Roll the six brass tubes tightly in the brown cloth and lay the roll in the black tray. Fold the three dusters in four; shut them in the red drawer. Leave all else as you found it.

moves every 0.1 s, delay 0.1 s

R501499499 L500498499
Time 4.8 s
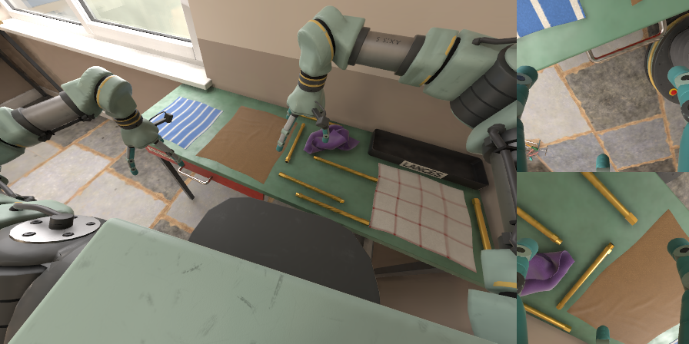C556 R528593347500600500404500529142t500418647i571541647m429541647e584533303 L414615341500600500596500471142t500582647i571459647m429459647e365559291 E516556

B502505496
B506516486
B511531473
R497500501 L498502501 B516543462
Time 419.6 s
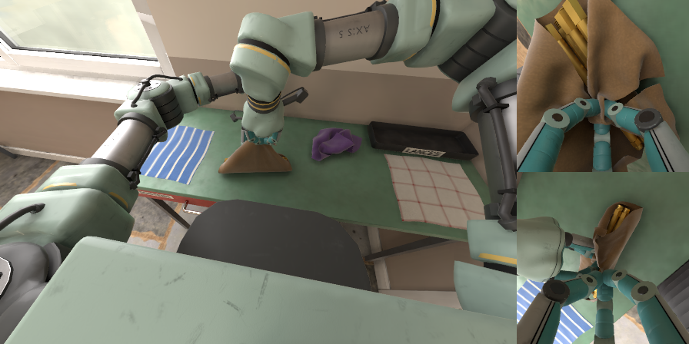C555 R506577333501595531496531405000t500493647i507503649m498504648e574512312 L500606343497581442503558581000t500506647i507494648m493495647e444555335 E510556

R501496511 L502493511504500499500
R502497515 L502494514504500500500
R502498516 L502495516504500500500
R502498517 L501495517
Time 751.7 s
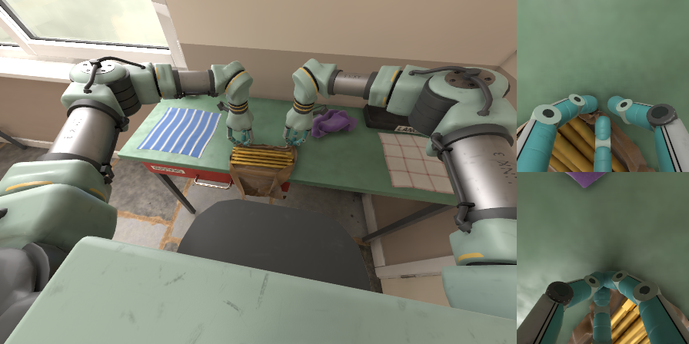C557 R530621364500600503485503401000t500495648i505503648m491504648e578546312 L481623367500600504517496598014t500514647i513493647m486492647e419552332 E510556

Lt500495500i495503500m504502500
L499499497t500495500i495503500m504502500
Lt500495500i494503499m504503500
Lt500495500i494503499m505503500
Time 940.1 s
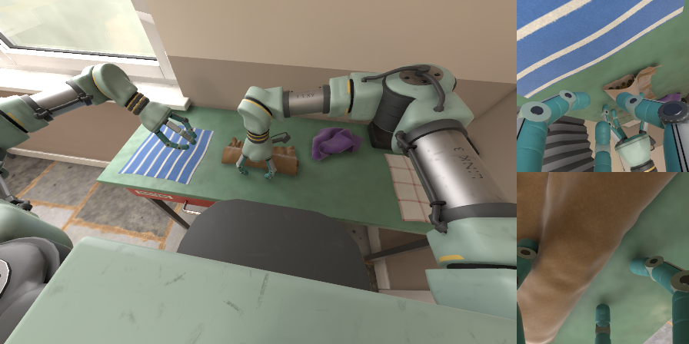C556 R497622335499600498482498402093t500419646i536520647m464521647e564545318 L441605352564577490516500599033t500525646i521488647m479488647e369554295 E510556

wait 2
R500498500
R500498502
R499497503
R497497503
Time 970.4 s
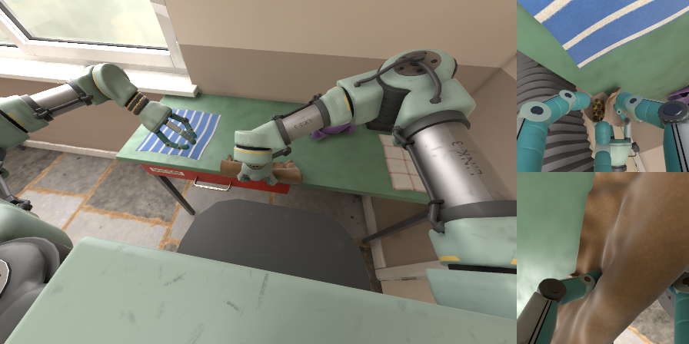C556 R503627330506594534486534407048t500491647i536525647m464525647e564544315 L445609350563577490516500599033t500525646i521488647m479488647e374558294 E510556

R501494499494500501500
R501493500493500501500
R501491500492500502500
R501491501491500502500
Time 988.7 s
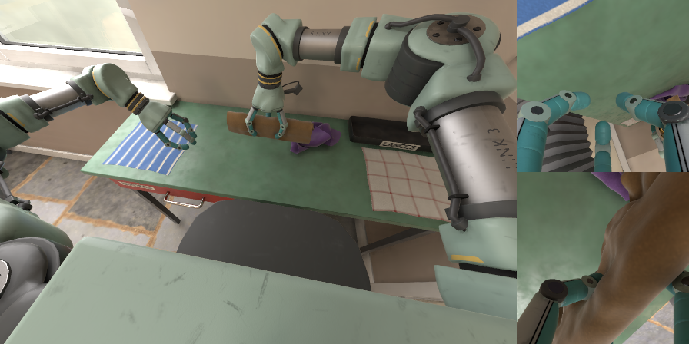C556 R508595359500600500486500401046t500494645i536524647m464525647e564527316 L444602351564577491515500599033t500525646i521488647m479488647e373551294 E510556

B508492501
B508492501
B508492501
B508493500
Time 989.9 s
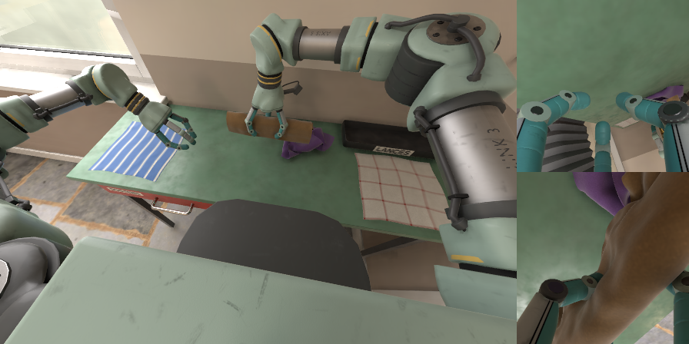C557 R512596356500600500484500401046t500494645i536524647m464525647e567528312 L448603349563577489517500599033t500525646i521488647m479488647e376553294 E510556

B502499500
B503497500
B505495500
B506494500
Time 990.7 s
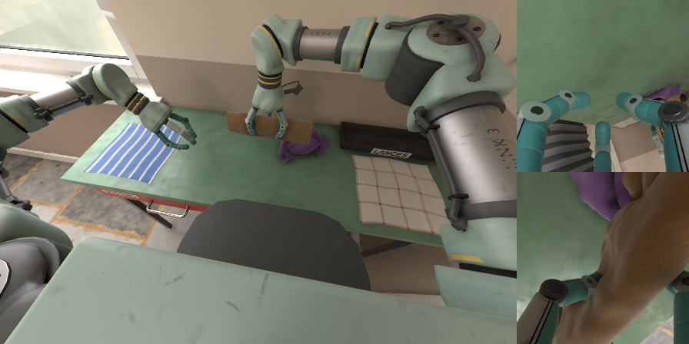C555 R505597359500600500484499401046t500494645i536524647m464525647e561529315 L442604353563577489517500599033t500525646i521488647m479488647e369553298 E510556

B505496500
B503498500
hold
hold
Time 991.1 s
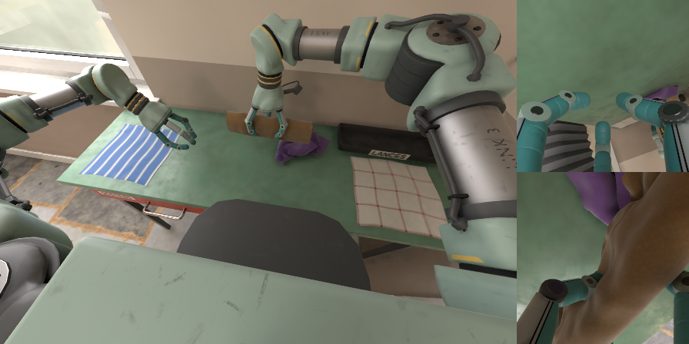C556 R510598356500600500485499401046t500494645i536524647m464525647e565530313 L446605349563577490516500599033t500525646i521488647m479488647e374554293 E510556

hold
hold
hold
hold
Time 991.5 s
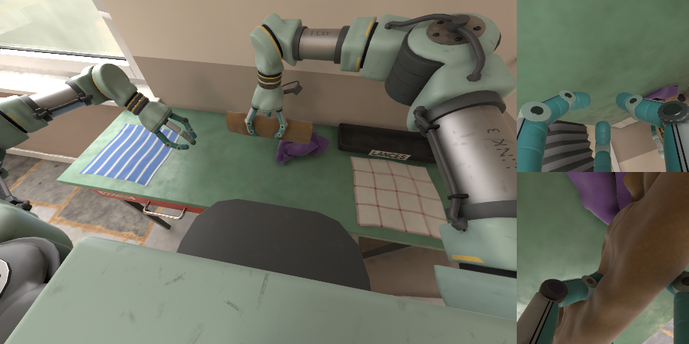C556 R510598356500600500485500401046t500494645i536524647m464525647e565530313 L446605349563577490516500599033t500525646i521488647m479488647e374554293 E510556

hold
hold
hold
hold
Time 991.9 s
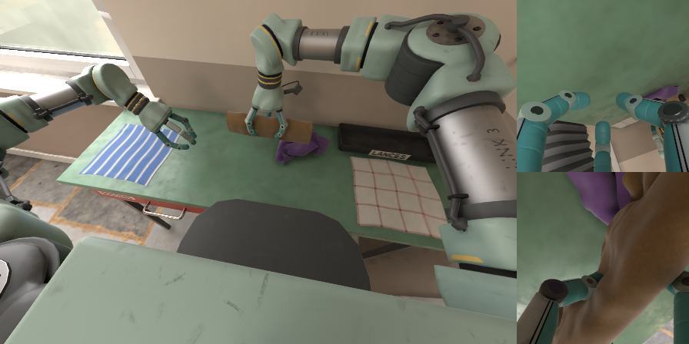C556 R510598356500600500485500401046t500494645i536524647m464525647e565530313 L446605349563577490516500599033t500525646i521488647m479488647e374554293 E510556

R507497498 L505496500500500502500
R514497496 L511493501501500504500
R524496495 L519488502502500507500
R532496494 L525485503502500510500
R537496493 L529482503502500512500
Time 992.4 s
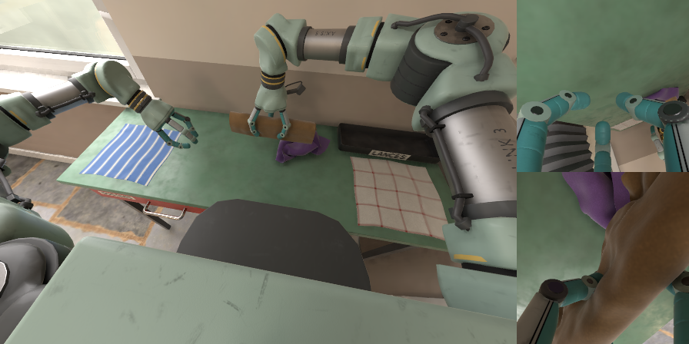C556 R513598355500600500485500401046t500494645i536524647m464525647e569529312 L448604349561579490516500599033t500525646i521488647m479488647e375553295 E510556

R539496493 L530482504502501513500
R539496492 L530482504502501513500
R539496492500501500500 L530482504502501512500
R538496492 L531482503502500512500
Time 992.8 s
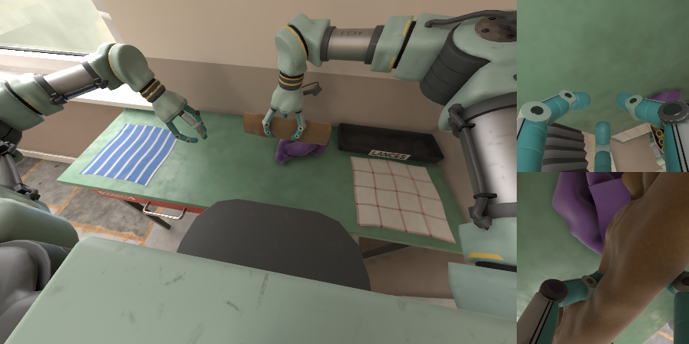C556 R524597354500600500485500401046t500494645i536524647m464525647e579528310 L456599351550586492517500599033t500525646i521488647m479488647e381549302 E510556

R539495492 L531482503502500512500
R539495493 L531483503502500511500
R539495493 L531484504502501511500
R539496493 L532486503502501510500
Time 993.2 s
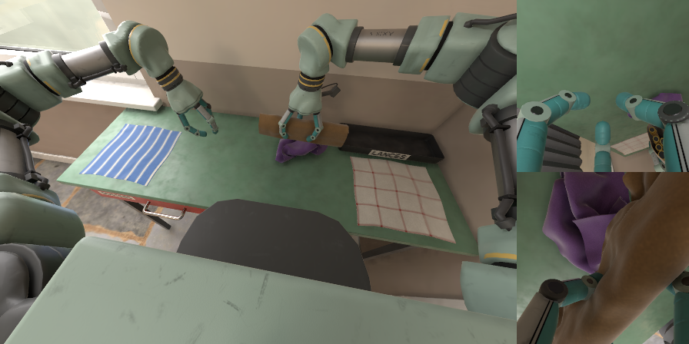C556 R536597352500600500484500401046t500494645i536524647m464525647e590527306 L465594352539592493517500599033t500525646i521488647m479488647e389544310 E510556

R538497493 L532487504502501509500
R539497494 L532489503502501508500
R539497494499501499500 L532490503502502507500
R539497494 L533492502502502506500
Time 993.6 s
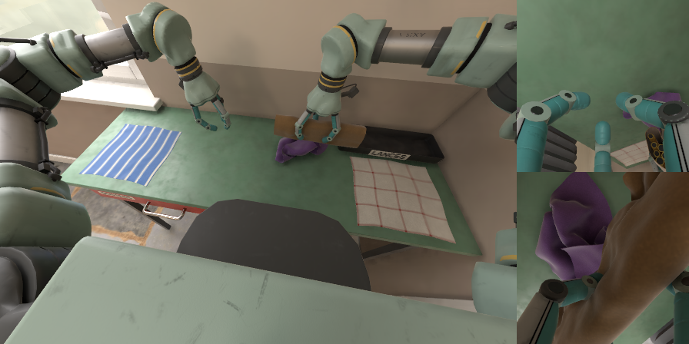C556 R548597350499600500484500401046t500494645i536524647m464525647e599527302 L475590354529596495518500598033t500525646i521488647m479488647e399539318 E510556

R539497495 L533493502502502505500
R539497495499500500500 L533494502501502504500
R539498495499500500500 L533495502501502503500
R539498495 L534496502501503503500
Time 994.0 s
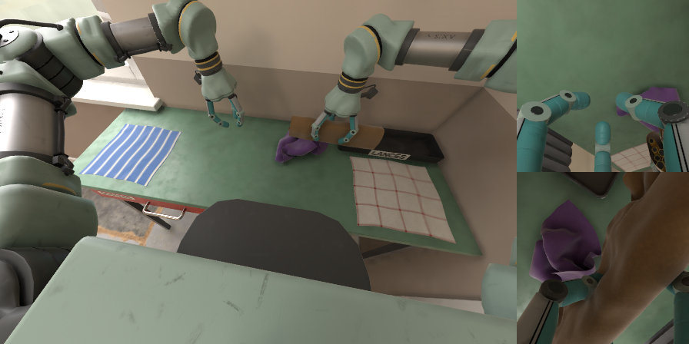C556 R560596349500600499483499402046t500494645i536524647m464525647e606527297 L485589355523597496520500598033t500525646i521488647m479488647e409536323 E510556

R538498496499501500500 L534496501
R539498496 L534496502501503502500
R539498496498501500500 L533496501501502502500
R538498496 L533497502501503502500
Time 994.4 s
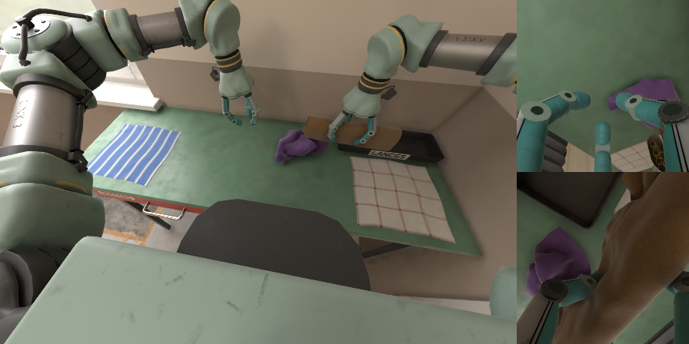C556 R568597350500600498482498402046t500494645i536524647m464525647e609527294 L491588358520598496523500597033t500525646i521488647m479488647e416534330 E510556

R538498496 L533497502502502502500
R538498496499500500500 L533497502502503502500
R538498496499500500500 L533497502502502502500
R538498497 L532497502501503502500
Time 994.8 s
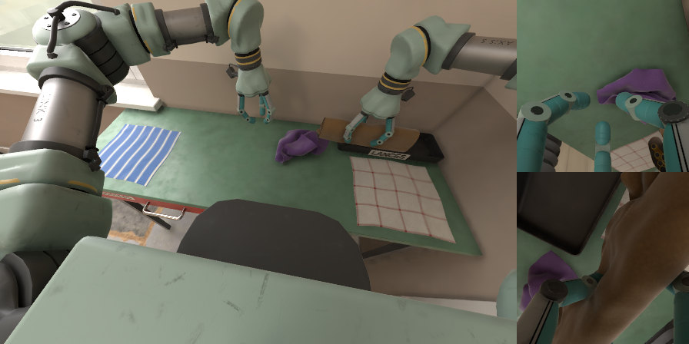C556 R580597349499600497482496402046t500494645i536524647m464525647e614528290 L502587360517598497525499597033t500525646i521488647m479488647e427532332 E510556

R538498497498500500500 L532497502501502502500
R538498497 L532497502501503502500
R537499497498501500500 L533496501501502502500
R536500499498501500500 L533496501501503502500
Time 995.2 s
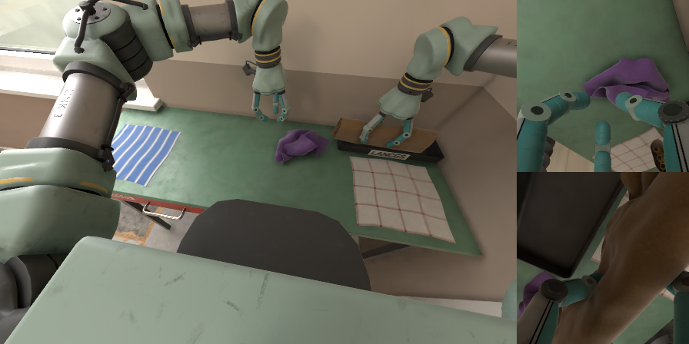C556 R592598349499600495482495402046t500494645i536524647m464525647e618528286 L512587361515599497528499596033t500525646i521488647m479488647e438531334 E510556

R535502501497501500500 L532496501501502502500
R534503503496501500500 L532497502501503502500
R533504504496501500500 L531497502501502502500
R532507508495500500500 L532497502502502502500
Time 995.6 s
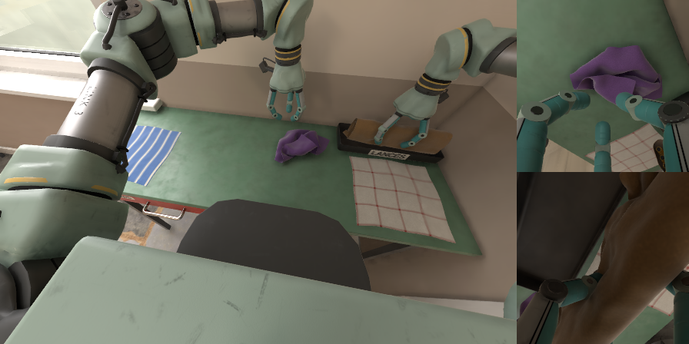C556 R604599349498600492481492402046t500494645i536524647m464525647e620530285 L522586362512599497531499595033t500525646i521488647m479488647e450529334 E510556

R530509510494500500500 L531496501502502502500
R524510512494500501500 L527496501502502502500
R518508510495501501500 L521497501501502502500
R510504507 L512498500
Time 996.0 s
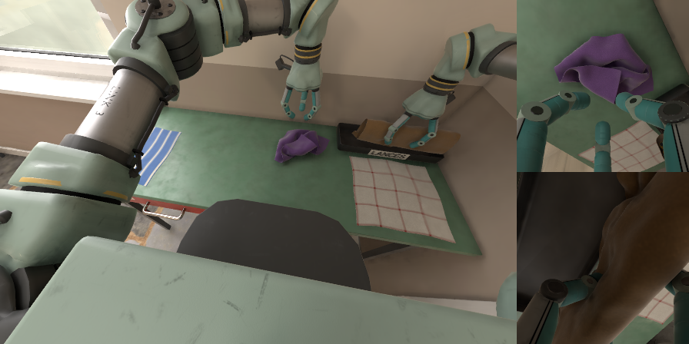C556 R614602352497599486481486403046t500494645i536524647m464525647e616533290 L532585363509600498533498594033t500525646i521488647m479488647e463529332 E510556

hold
R500498499499500499500
L499498498
hold
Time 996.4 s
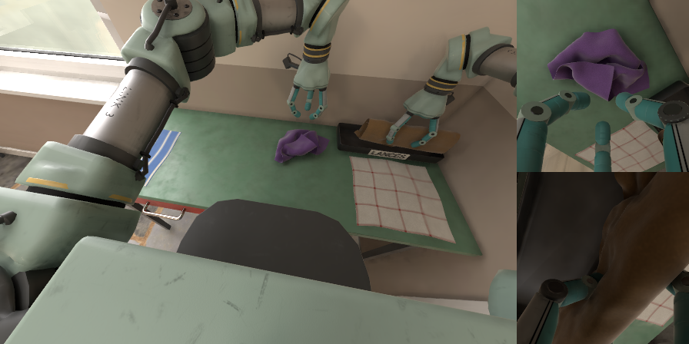C556 R617604354496599483480483403046t500494645i536524647m464525647e612535293 L535585363508600499534499594033t500525646i521488647m479488647e467528331 E510556

hold
hold
hold
hold
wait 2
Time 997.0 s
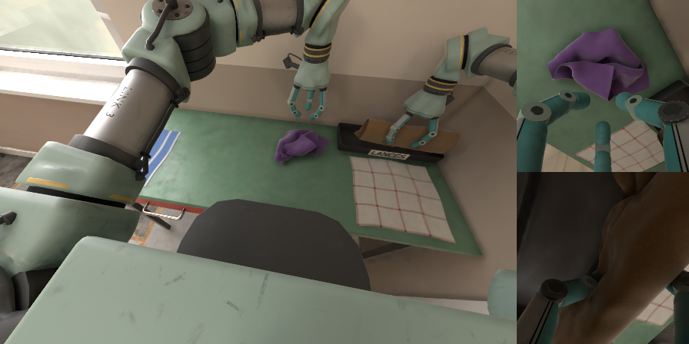C556 R617604354497598483480483404046t500494645i536524647m464525647e612535294 L536585363508600499534498594033t500525646i521488647m479488647e468528331 E510556

R499498500 L499499499500500498500
R499501501 L499500500499499497500
R499505502 L499501501499498495500
R499508503499500500500 L498502502498498494500
R499509503 L498502502498497493500
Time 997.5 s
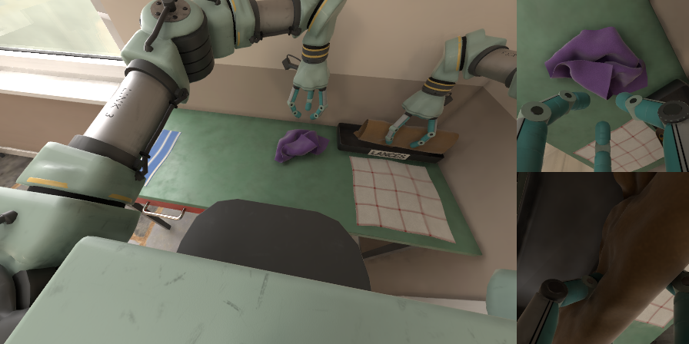C556 R617606355497598483480482404046t500494645i536524647m464525647e612536294 L536586363511599498533498594033t500525646i521488647m479488647e467529331 E510556

R499510504 L498502501498497493500
R499510503 L499503501498497492500
R499511502 L499502501498497492500
R499511501500500500500 L499502501498497492500
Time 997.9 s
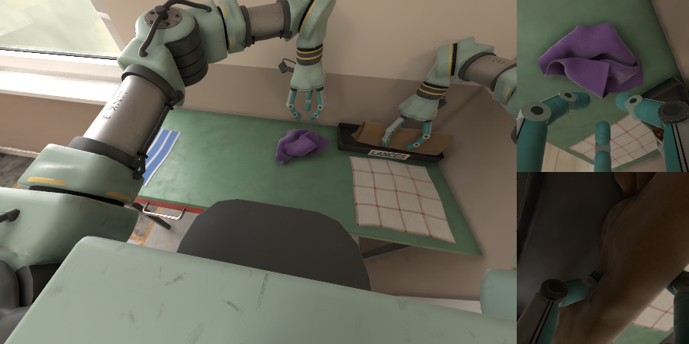C556 R617610356496598482480482404046t500494645i536524647m464525647e609539297 L536587364519598496530498595033t500525646i521488647m479488647e463532333 E510556

R499510501 L499502501498497492500
R500508503501500500500 L499502501498497492500
R500506506 L499502502498497492500
R500504508503500499500 L499503501498498492500
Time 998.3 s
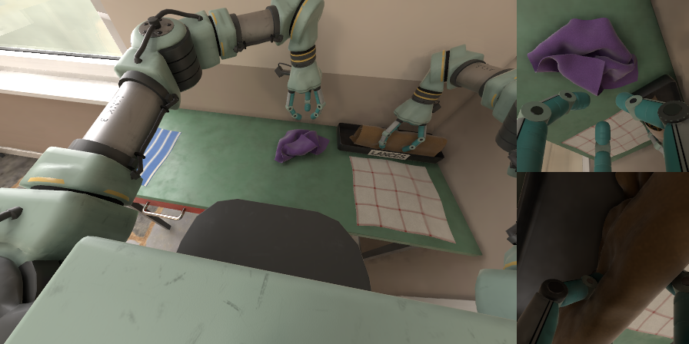C556 R618614357496598482480482404046t500494645i536524647m464525647e608543298 L537588365527596495527498596033t500525646i521488647m479488647e458535334 E510556

R500503509504500499500 L499503501498498493500
R500502509505500499500 L499503501498498493500
R500501508505500499500 L499503501497497493500
R500502508505500499500 L499502502498497492500
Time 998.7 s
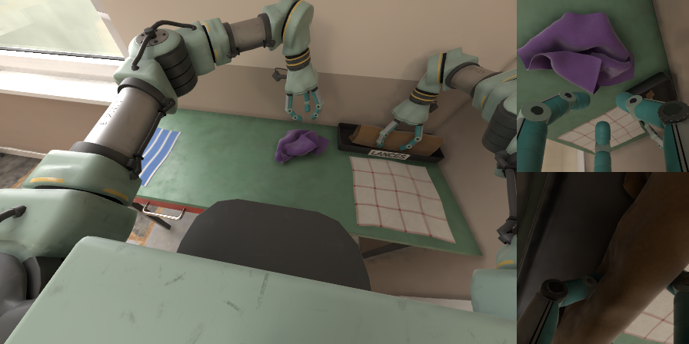C556 R618616361497599486480486403046t500494645i536524647m464525647e606545300 L537589365535593493524498597033t500525646i521488647m479488647e455539335 E510556

R500502507505500498500 L499503502498497492500
R500502506506500498500 L499502502498497492500
R499501505506500498500 L499502501498497492500
R499501504506500499500 L499502501497497492500
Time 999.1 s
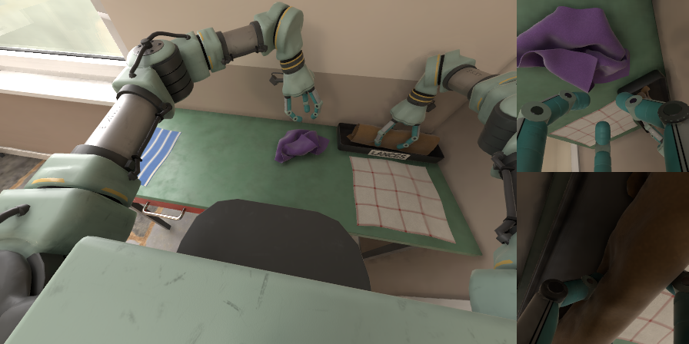C556 R619617364498600491480491402046t500494645i536524647m464525647e605546300 L537590367543590492521499598033t500525646i521488647m479488647e451543336 E510556

R499501504506500499500 L499502501498497492500
R499501503 L498502501498498493500
R499501502504500499500 L499502500499498495500
Ri499495499 L499501500499499497500
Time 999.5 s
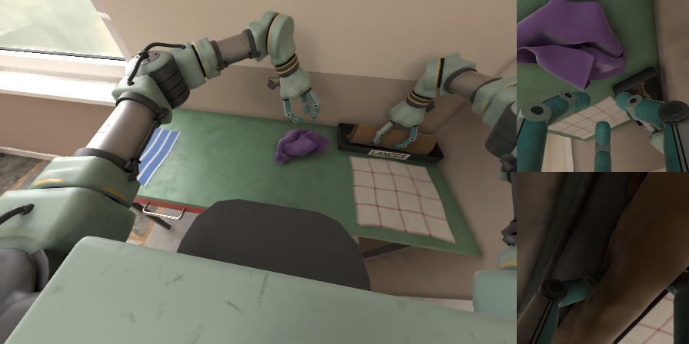C556 R619619366499600497480497402046t500494645i536524647m464525647e608546299 L538591367550586491518500598033t500525646i521488647m479488647e448548336 E510556

Ri499496499
hold
hold
hold
hold
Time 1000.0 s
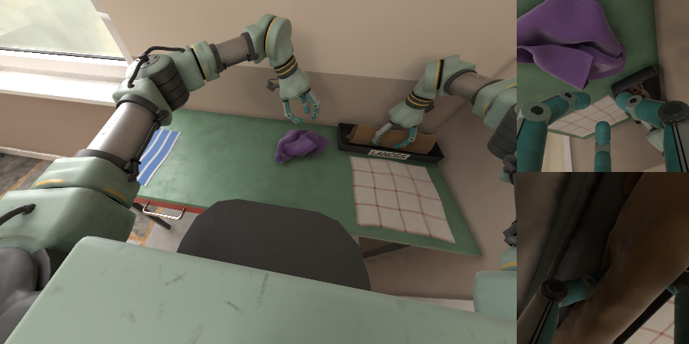C556 R619619367500600499480499402046t500495645i536524647m464525647e609547298 L538592367552585491517500599033t500525646i521488647m479488647e447549336 E510556

L498498498
R497496497 L497498498
hold
hold
hold
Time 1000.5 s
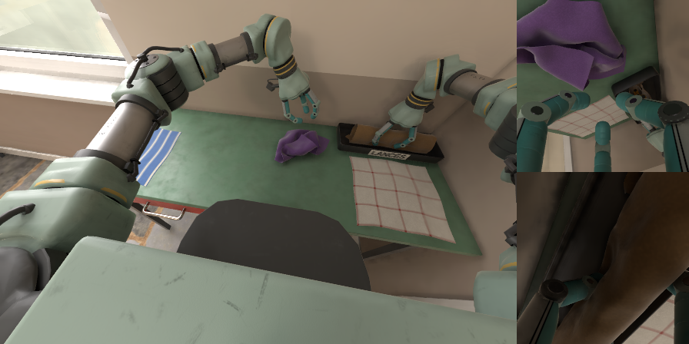C556 R619619367500600499480499402046t500495645i536524647m464525647e609546298 L537592367552585491517500599033t500525646i521488647m479488647e447549336 E510556

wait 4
R498497498
R498498498
R498499499
R498500500501500500500
R498500500
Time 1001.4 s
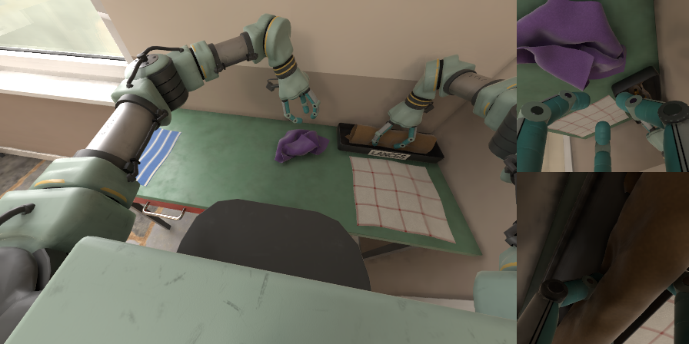C556 R619619367500600499480499402046t500495645i536524647m464525647e609546298 L537592367552585491517500599033t500525646i521488647m479488647e447549336 E510556

hold
R499499499501500499500
hold
hold
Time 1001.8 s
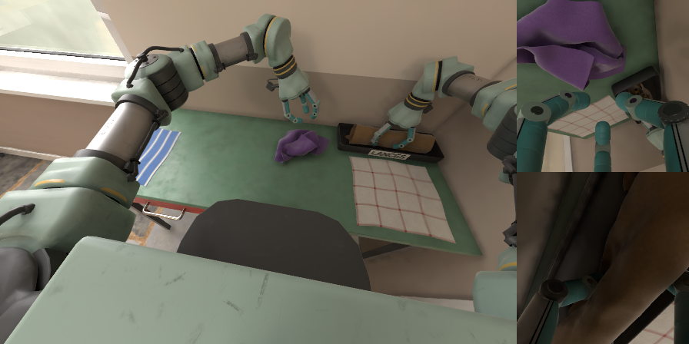C556 R619620367500600500480500402046t500495645i536524647m464525647e609547298 L538592367552585491517500599033t500525646i521488647m479488647e447549336 E510556

hold
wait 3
Rt500490502
hold
hold
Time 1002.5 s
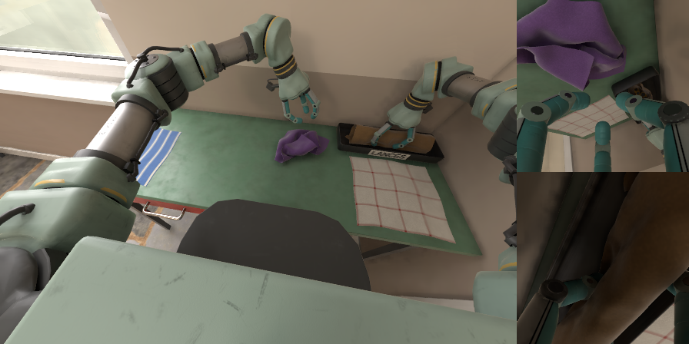C556 R619620367500600500480500402046t500493645i536524646m464524647e609547298 L538592367552585491517500599033t500525646i521488647m479488647e447549336 E510556

hold
hold
Ri500499500
hold
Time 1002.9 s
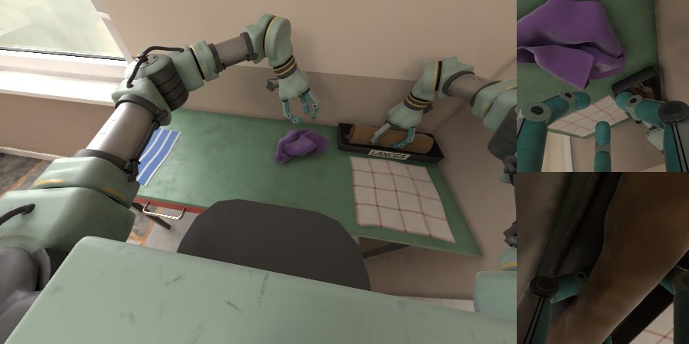C556 R619620367500600500480500402051t500484647i536522646m464522647e609547298 L538592367552585491517500599033t500525646i521488647m479488647e447549336 E510556

hold
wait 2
Rt500490499
hold
hold
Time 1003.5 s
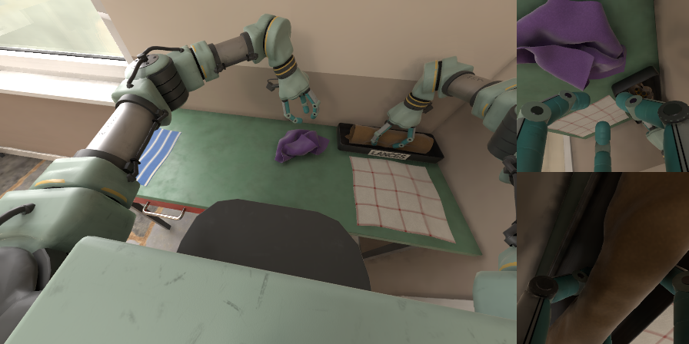C556 R619620367500600500480500402052t500482647i536522646m464522647e609547298 L538592367552585491517500599033t500525646i521488647m479488647e447549336 E510556

hold
hold
hold
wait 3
Rt500495500i512507500m487506500
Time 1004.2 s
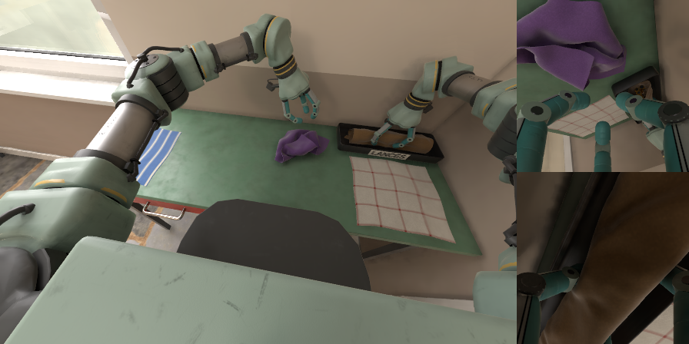C556 R619620367500600500480500402058t500473646i536521646m464522647e609547298 L538592367552585491517500599033t500525646i521488647m479488647e447549336 E510556

hold
hold
R498499498t500498500
hold
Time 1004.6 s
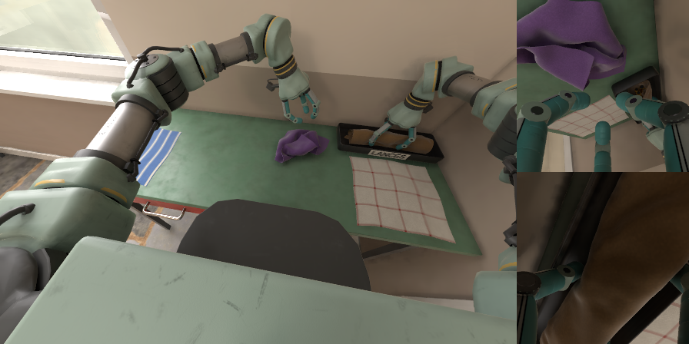C556 R619620367500600500480500402078t500469647i547528647m452527647e609547298 L538592367552585491517500599033t500525646i521488647m479488647e447549336 E510556

hold
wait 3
Ri510506500m490506500
hold
Ri510505500m490506500
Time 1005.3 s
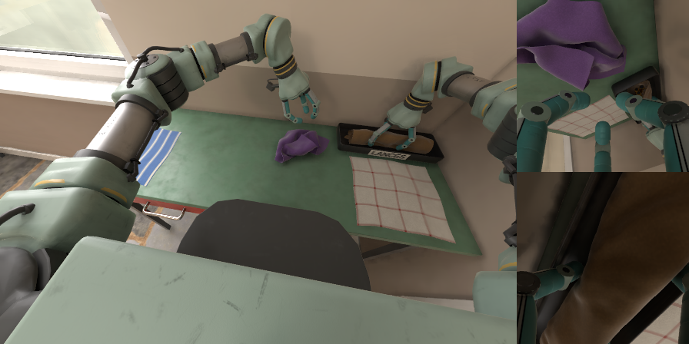C556 R619620367500600500480500402082t500468646i550529647m450529647e609547298 L538592367552585491517500599033t500525646i521488647m479488647e447549336 E510556

Ri508504500m492505500
R499498498i506503500
hold
hold
